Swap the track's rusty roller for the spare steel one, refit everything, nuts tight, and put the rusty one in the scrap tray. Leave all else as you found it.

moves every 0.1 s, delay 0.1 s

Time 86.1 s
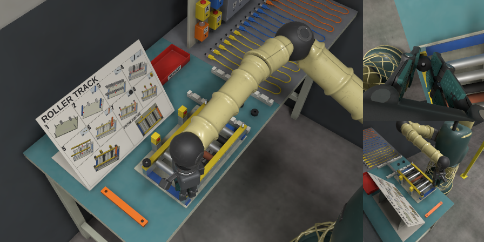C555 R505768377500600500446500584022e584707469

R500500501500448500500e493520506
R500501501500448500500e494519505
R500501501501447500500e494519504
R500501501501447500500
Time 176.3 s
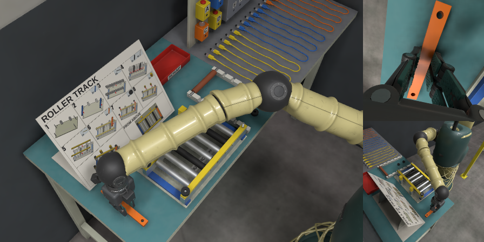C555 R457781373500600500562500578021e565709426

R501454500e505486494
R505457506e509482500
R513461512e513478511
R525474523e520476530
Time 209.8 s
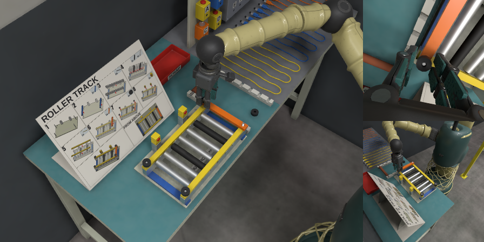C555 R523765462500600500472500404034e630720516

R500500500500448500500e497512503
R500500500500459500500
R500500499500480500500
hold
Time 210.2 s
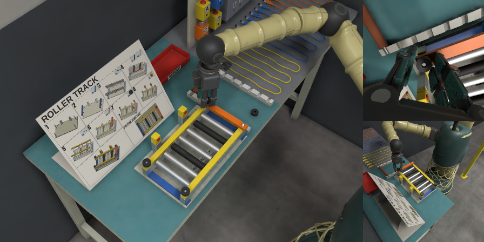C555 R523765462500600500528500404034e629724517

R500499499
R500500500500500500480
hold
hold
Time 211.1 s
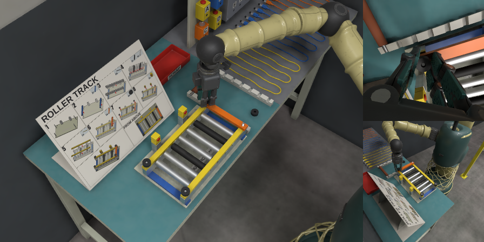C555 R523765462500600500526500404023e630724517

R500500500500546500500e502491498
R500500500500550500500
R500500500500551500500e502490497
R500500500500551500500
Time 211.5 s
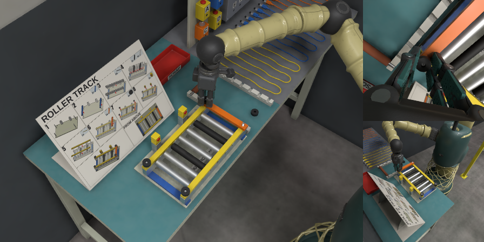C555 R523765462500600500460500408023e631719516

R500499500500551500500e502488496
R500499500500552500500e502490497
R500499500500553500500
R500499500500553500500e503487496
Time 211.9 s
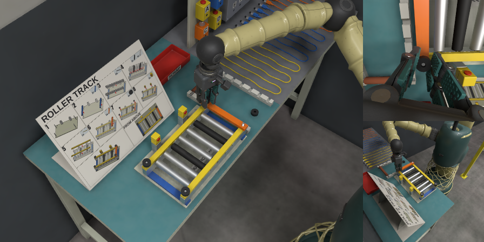C555 R523766462500600500407500463023e632714514

R500499500499553500500
R500499500499553500500e503487495
R500499500500553500500
R500499500500553500500e503486494
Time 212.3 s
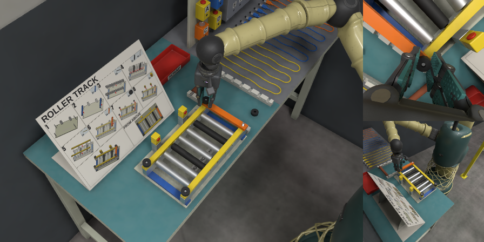C555 R523766462500600500409500541023e633708512

R500499500500553500500
R500499500500553500500e502486493
R500499500500553500500
R500499500500553500500e502484492
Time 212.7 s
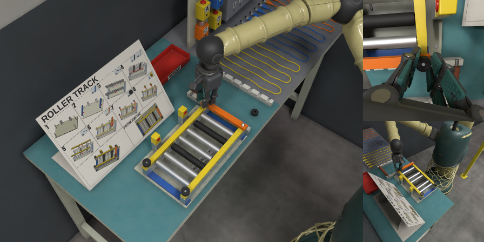C555 R523766462500600500466500594023e634702508

R500499499500553500500
R500499499500553500500e502483491
R500499499500553500500
R500499499499553500500e503482489
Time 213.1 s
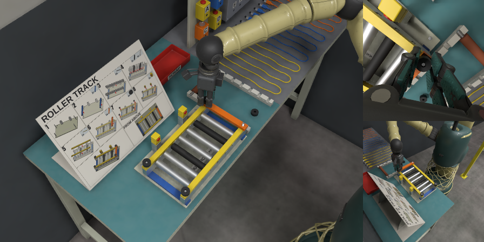C555 R523766462500600500544500590023e635694504

R500499499499553500500e502483488
R500499499500553500500e502482487
R500499499500553500500
R500499499500553500500e502479484
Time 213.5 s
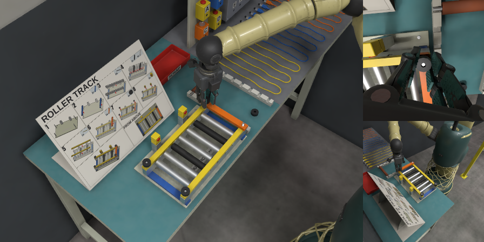C555 R523766462500600500595500531023e635685498

R500499499500554500500
R500499499500554500500e500478481
R500499499500554500500
R500498499500554500500e500477477
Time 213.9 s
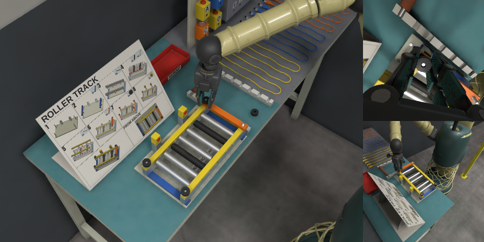C555 R523766462500600500589500454023e636676490

R500498499500548500500
R500498499500529500500
Re500496495
hold
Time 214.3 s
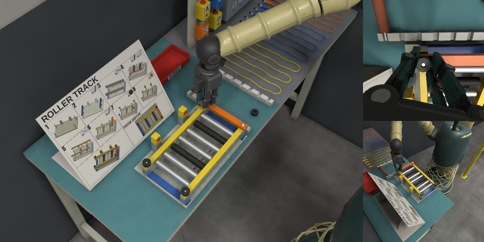C555 R523766462500600500554500416023e635671484

R500498499500503500500
R500498499500503500517
hold
hold
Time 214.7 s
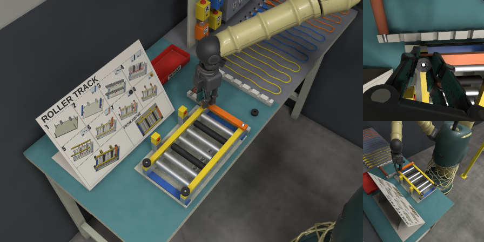C555 R523766462500600500553500415029e635671484

R500499499
R500496500500499500500
R503484500500492500500
R509476500500481500500e514501509
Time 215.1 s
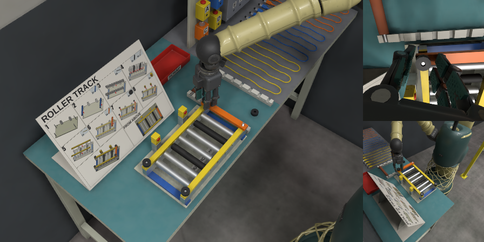C555 R523764462500600500553500416040e637670484

R516482500501466500500e518509520
R520493501500454500500e519517527
R521499501500449500500e519520528
R521500500500449500504e518521527
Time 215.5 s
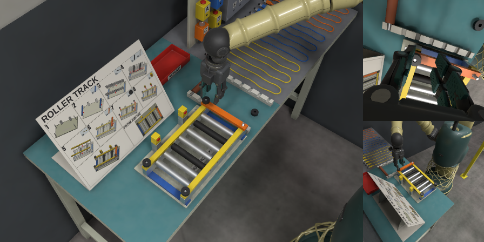C555 R530758462500600500590500457040e645676494

R521500500500449500500e516522525
R521500501500449499500e516522524
R521501500500449499497e515522522
R521500500500449500500e516521520
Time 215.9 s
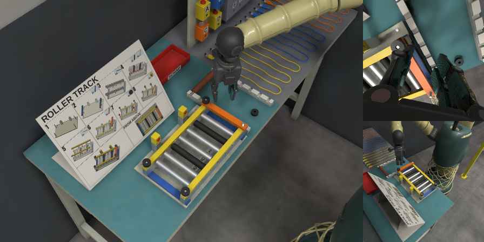C555 R539758463500600500595500532044e653686505

R521500500500449500500e516521519
R522500500500449499500e515521518
R521500501501449499500e514520516
R521500500501449500500e515520515
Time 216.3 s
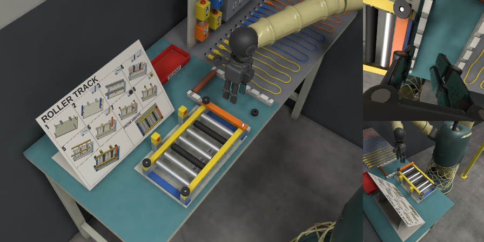C555 R549758463500600500545500589041e660695513

R521500500500449500505e515520514
R522500500500449499500e514520513
R521502500500449499500e514519513
R521504500500449500500e514520512
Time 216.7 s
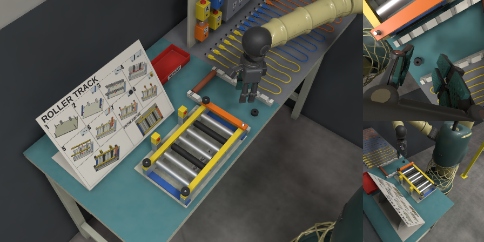C555 R558758463500600500469500595046e666704519

R521509500500449500500e514521512
R520518500500453499500e512522511
R514529500500465499500e508522510
R508537500500478500503e504521508
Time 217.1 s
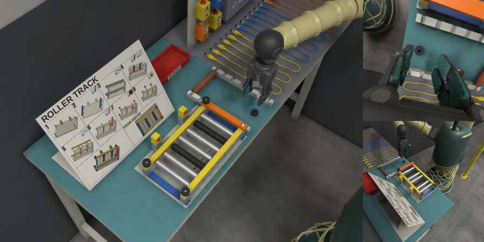C555 R567764463500600500414500551046e672713524

R503536500500490500500e501515506
R501529499500497500497e498511504
R500515499
hold
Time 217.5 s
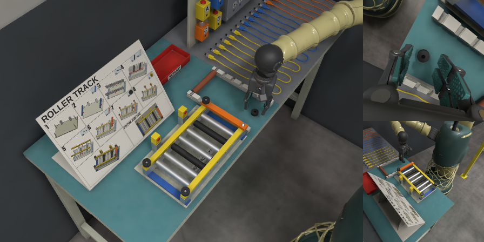C555 R568778463500600500408500538045e672718526

hold
hold
hold
hold
R500503499500492500503
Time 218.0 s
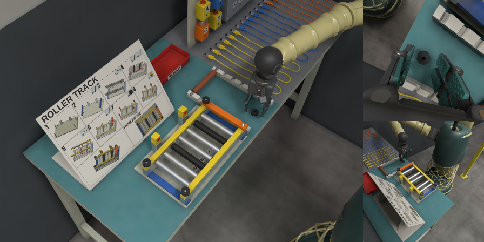C555 R568778464500600500408500539044e672718526

R500508499501485500496
R500512500501484500500
R499514500500486500500
R500511500
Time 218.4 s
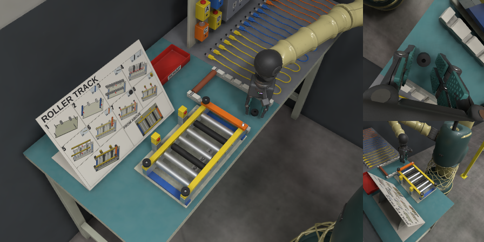C555 R568782464500600500402500520040e671720527

R500507500500498500500
R500503499
R500501499
hold
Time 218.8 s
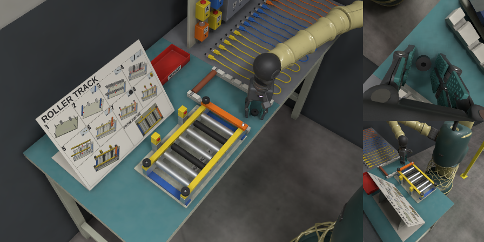C555 R568785463500600500401500515040e671721527

R500500500500500500474
hold
hold
hold
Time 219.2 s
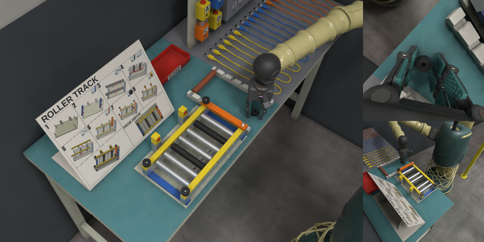C555 R568785464500600500401500515024e671721527

hold
hold
R500482499e501497499
R500465499e502491497
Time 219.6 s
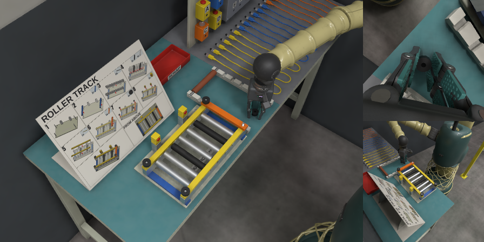C555 R568782464500600500401500515023e671721527

R500455499e504486496
R499455498500497499500e500483494
R496457493500483499500e494484494
R493463487500468500500e487488494
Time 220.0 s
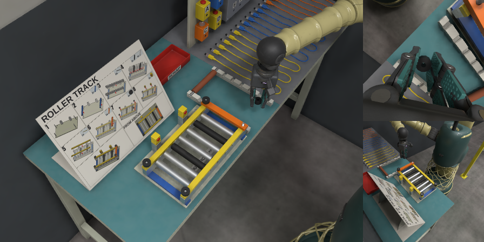C555 R568763462500600500400500505023e671714524

R491475483500458500500e482493495
R490487481501451500500e478498496
R489496480500448500500e476502497
R489499479500449500500e476505498
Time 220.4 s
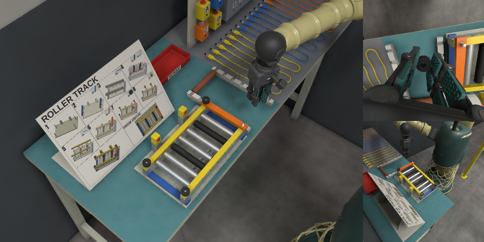C555 R564756455500600500421500439023e662713523

R489500480500449500500e476506498
R489500480500448500500e476506497
R489500480500448500500e476507497
R489500480500449500500e475508497
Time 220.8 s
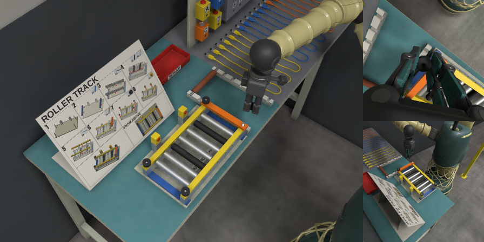C555 R559756446500600500487500401023e651715521

R489500480500450500500e476508497
R490500481500454500500e478508497
R494500489500471500500
R498500496
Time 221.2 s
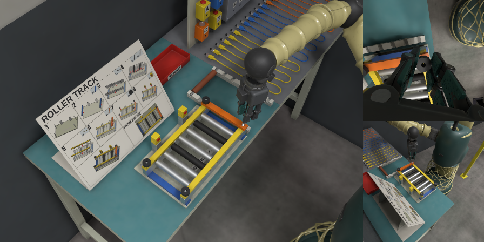C555 R555756439500600501548500412023e642718520

hold
hold
R497508498500500500500
R495515497
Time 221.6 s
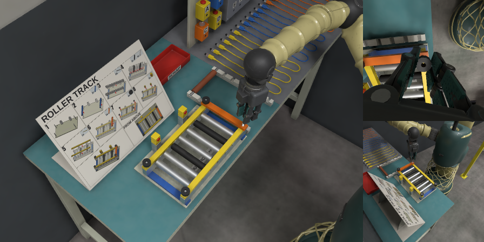C555 R555757438500600500549500413023e642718520

R496515498
R498512499
R500510499
R500508499
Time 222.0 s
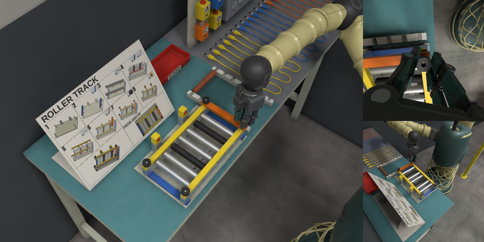C555 R553763438500600500549500413023e641720520

R500504500
R500501500
hold
hold
R500502500
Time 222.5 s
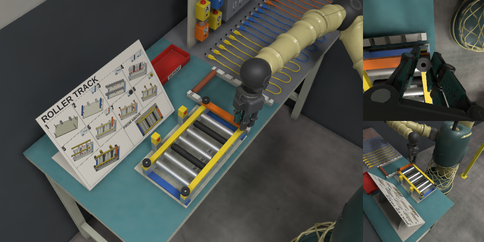C555 R553764438500600500549500413023e641721520

R500504500500503500500
R500504500500522500500e501499500
R500502500500542500500e503492498
R500502500500551500500
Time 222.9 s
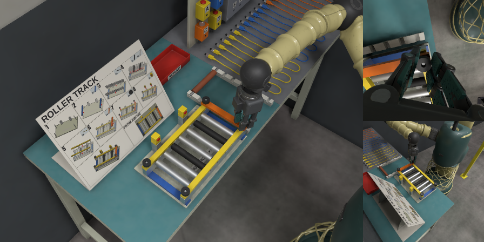C555 R553765438500600500519500402023e641719520

R500502500500553500500e506486497
R500502500500553500500
R500502500499553500500e505487496
R500502500499554500500
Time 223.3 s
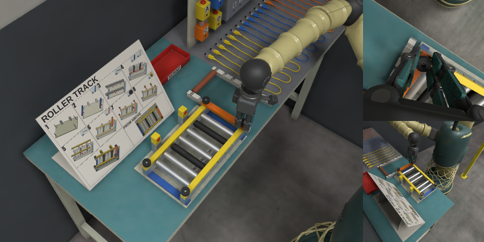C555 R553765438500600500443500418023e644712518

R500502500500554500500e505486495
R500502500500553500500
R500502500499553500500e505485494
R500502500500553500500
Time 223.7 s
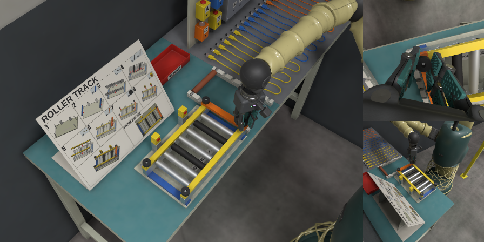C555 R553765438500600500401500484023e646705515

R500502500500553500500e505484493
R500502500499553500500
R500502500499553500500e506483492
R500502500500553500500e505482491
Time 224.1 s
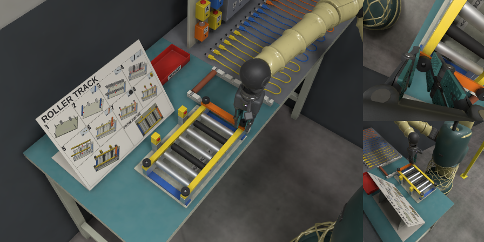C555 R553765438500600500419500559023e648698512

R500501499500553500500
R500501499500554500500e505481489
R500501499500555500500
R500501499499555500500e505479487
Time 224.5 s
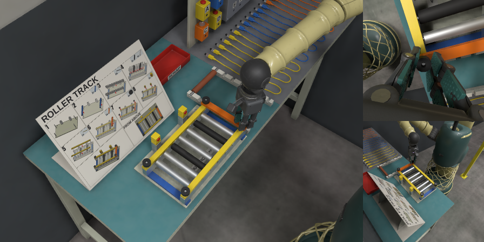C555 R553765438500600500487500599023e651689507

R500501499499555500500
R500501499499555500500e505477483
R500501499499555500500e505478482
R500501499499555500500e505476480
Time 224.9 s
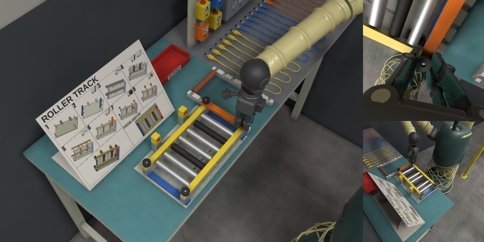C555 R553765438500600500565500576023e653678499

R500501499499555500500e505474478
R500501499499555500500e504474475
R500501499500555500500e504473472
R500501499500555500500
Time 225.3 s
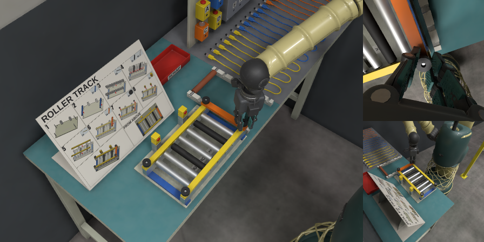C555 R553765438500600500600500503023e655667488

R500501499499555500500e503472466
R500501499500549500500e501476469
R500501499500528500500
hold
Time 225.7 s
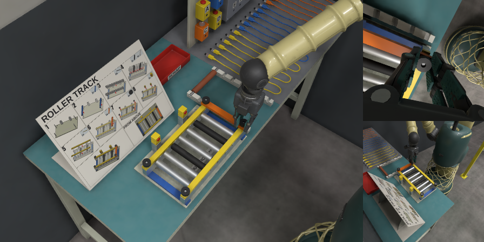C555 R553765438500600500581500441023e656657476

hold
R500501499500499500514
R500501499500499500511
hold
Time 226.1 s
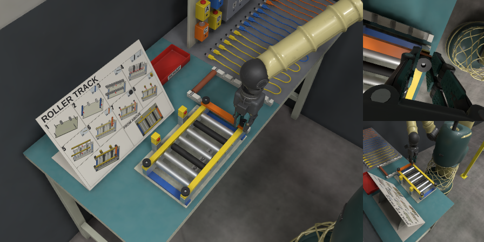C555 R554766438500600500580500441035e656657476

hold
hold
R500500499500484500500
R500500499500461500500e499521528
